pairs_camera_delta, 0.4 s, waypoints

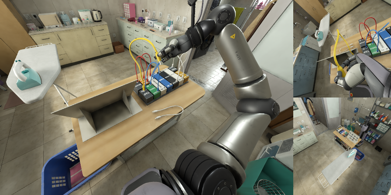R 33 -137 336, -78 59 -18, -31 -12 94, 3, tips 15 27 90, 15 47 92, 5 38 52, -8 36 47. Base. Head -28 48. Camera 1375, 0 -67 -74

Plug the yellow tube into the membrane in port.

position x=+127 y=-76 z=+60 rotation rx=-0.2 ry=+15.4 rz=+18.1 grip=-3 thumb thumb_x=+1 thumb_y=+17 thumb_z=-8 index index_x=+4 index_y=-17 index_z=-13 middle middle_x=+0 middle_y=+0 middle_z=+0 ring ring_x=+0 ring_y=+0 ring_z=+0 | base forward=+0 left=+0 turn_left=+0.0 | head pan=+0.1 tilt=+0.0
